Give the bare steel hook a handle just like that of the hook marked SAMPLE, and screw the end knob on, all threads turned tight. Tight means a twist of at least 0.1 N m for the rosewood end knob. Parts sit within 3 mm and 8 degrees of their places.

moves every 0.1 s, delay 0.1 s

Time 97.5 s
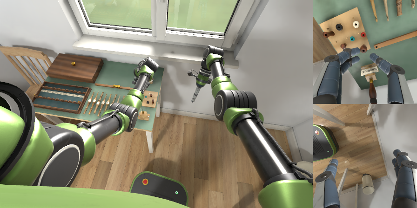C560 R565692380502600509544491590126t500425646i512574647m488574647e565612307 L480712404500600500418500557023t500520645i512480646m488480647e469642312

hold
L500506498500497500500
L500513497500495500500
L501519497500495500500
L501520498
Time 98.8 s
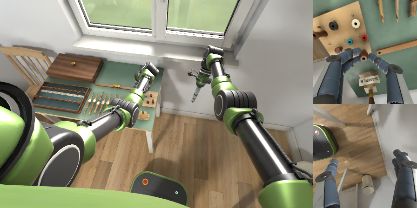C560 R565692380502600509544491590126t500425646i512574647m488574647e565612307 L480722404500600500415500552015t500516645i512484646m488485647e471639315

Lt500501500i500505500m500501500
Lt500497498i500502499m500503498
Lt500494497i500503498m500505498
Lt500494498i500501499m500503499
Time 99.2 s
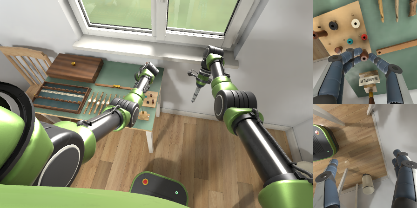C560 R565692380502600509544491590126t500425646i512574647m488574647e565612307 L480722404500600500415500552013t500516645i512485647m488486647e471639316

Lt500496499m500502499
Lm500503499
Li500503499
hold
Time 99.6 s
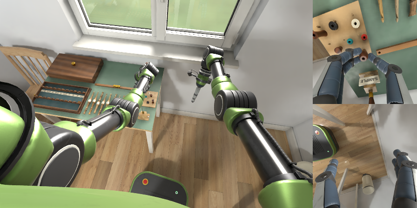C560 R565692380502600509544491590126t500425646i512574647m488574647e565612307 L480722404500600500415500552012t500515645i512485646m488486647e471639315

hold
L500494498
L500488498
L500477495t500496499m500504499
L501468490
